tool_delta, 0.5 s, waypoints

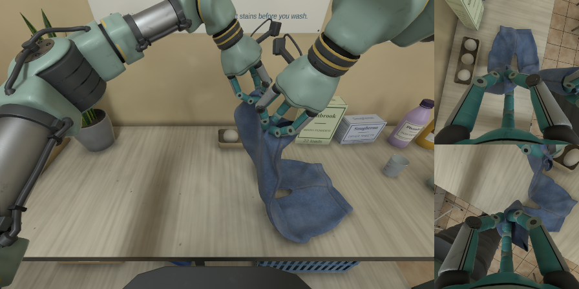R 111 240 322, -28 93 26, 96 29 -1, 2, tips 0 -11 145, 9 1 147, -6 4 147. L 112 240 453, 55 84 3, 58 -35 -74, 2, tips 0 4 146, 1 -8 145, -15 -1 144. Base. Head 0 42. Camera 1449, 0 67 74, 100 0 0

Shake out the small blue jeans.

R486464551503502502537t500527482i463483466m536479464 L453457506500498500534t500472479i471525467m533512476 B500500500
